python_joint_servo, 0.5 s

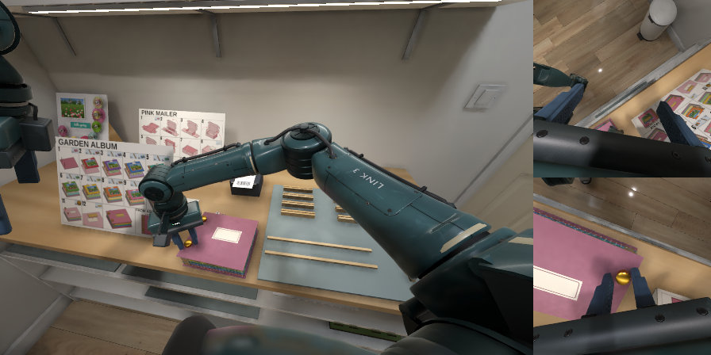R joints 92 -2 -106 74 97 -76 -108, 452 79 71, 0 0 -100, -6 100 0, 27. L joints 141 35 -122 101 -59 106 156, 399 238 340, -9 36 -93, 97 24 0, 108. Torso joints 369. Base. Camera 111 -29 510, 75 -27 -61, -34 -94 0
right.servo_j([1.611, -0.039, -1.842, 1.294, 1.690, -1.321, -1.891])
right.gripper.move(0.027)
left.servo_j([2.462, 0.612, -2.122, 1.762, -1.031, 1.849, 2.717])
left.gripper.move(0.108)
torso.move(0.369)
base.move(0.000, 0.000, 0.000)

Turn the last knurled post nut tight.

right.servo_j([1.581, -0.036, -1.811, 1.293, 1.649, -1.345, -2.852])
left.servo_j([2.457, 0.614, -2.125, 1.767, -1.034, 1.843, 2.720])
torso.move(0.372)
